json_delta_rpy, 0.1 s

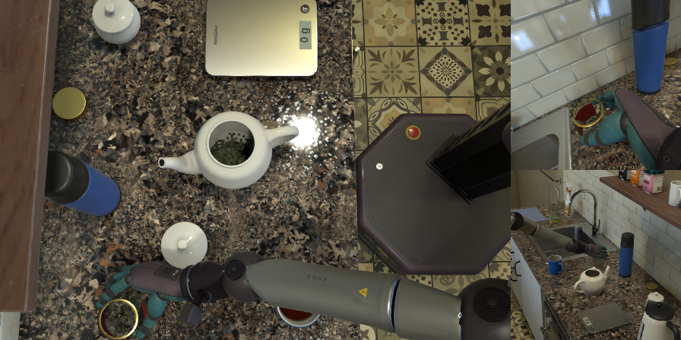R 781 -326 79, 82 8 -57, 12 -99 3, 68, tips 19 11 127, 25 94 127, 1 94 131, -13 107 122, -28 104 102. Camera 568 -226 1022, -12 -13 -98, -71 70 -1

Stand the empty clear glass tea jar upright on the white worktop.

{"arm": {"grip": 0.55}}
